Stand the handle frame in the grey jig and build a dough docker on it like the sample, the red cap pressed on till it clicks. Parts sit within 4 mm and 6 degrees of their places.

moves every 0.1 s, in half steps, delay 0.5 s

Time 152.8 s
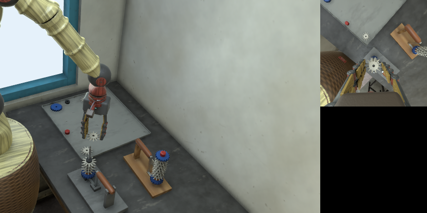C538 R481761527500600500599500488053e412616507

R499522492
R498518499
R497512500
R497506498
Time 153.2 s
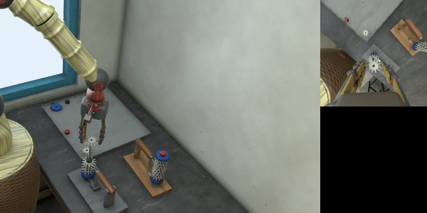C538 R480761520500600501599500488053e409617505

R497504498
R498504499
R500504500
hold
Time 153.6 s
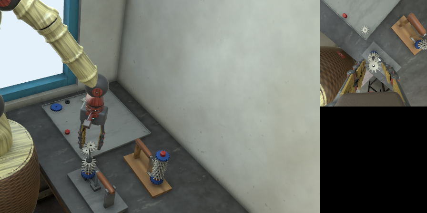C538 R480765518500600500599500488053e412618505

R498498499
hold
hold
hold
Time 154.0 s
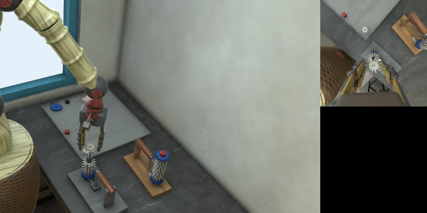C538 R480767518500600500599500488053e413618505

hold
R498522499
R498548499
R497562498
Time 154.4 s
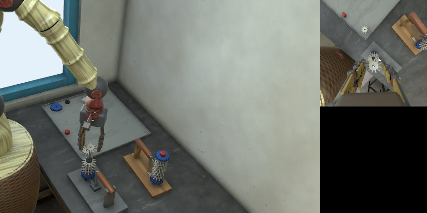C538 R480767518500600500599500488053e414618505

R498556499
R497540498
R496524499501500498511
R496510499
hold
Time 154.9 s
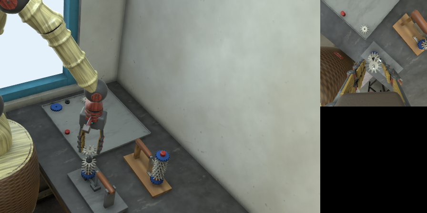C538 R480772518500600500599500488053e418620506

hold
hold
hold
hold
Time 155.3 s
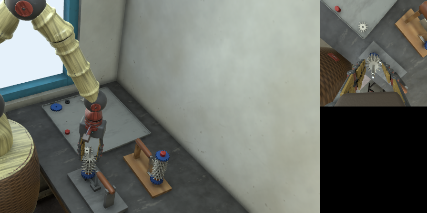C538 R480782518500600500599500488053e426624507

hold
hold
hold
R499474504
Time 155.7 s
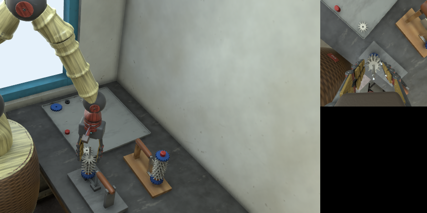C538 R480783518500600500599500488063e426624507

R501452516
R504452549
R503472583500500500467
R499496605500508500500
R490514611500516500500
R483524611502520501500
